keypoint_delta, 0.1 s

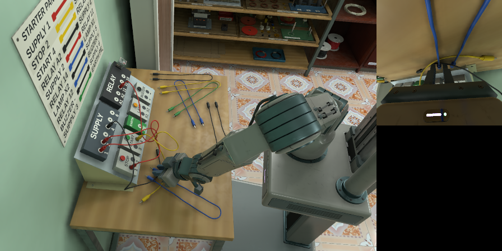R -54 874 516, -61 70 37, -51 0 -86, 18. Base. Camera 1692, 4 77 64, 100 -6 0

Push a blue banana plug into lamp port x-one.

R500499501503502503498502495 B500500500
